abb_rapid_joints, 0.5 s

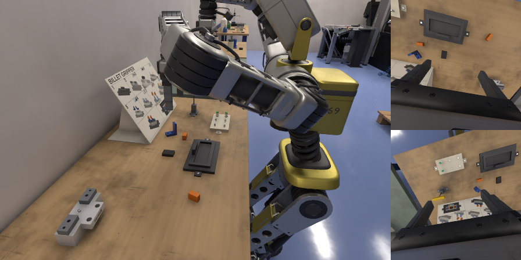R joints -18 138 48 106 139 -94 46, 341 -215 338, 0 0 -100, 0 100 0, 110. L joints 120 36 -95 105 -63 97 -110, 386 118 254, 0 0 -100, 0 100 0, 110. Torso joints 380. Base. Camera 191 758 507, 18 -86 -48, -98 -20 0
T_ROB_R: MoveAbsJ [-17.6,137.8,48.4,105.6,139.2,-94.4,45.8], vmax, fine, tool0;
T_ROB_R: g_MoveTo 110.0;
T_ROB_L: MoveAbsJ [120.4,35.6,-94.6,104.5,-62.8,96.6,-110.4], vmax, fine, tool0;
T_ROB_L: g_MoveTo 110.0;
Set_torso [379.5];
Set_base [0.0,0.0,0.0];

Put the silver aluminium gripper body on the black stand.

T_ROB_R: MoveAbsJ [-17.7,137.9,48.5,105.4,139.2,-94.5,45.8], vmax, fine, tool0;
T_ROB_L: MoveAbsJ [119.8,38.1,-95.9,104.3,-64.2,96.4,-108.1], vmax, fine, tool0;
Set_base [0.3,0.0,0.0];
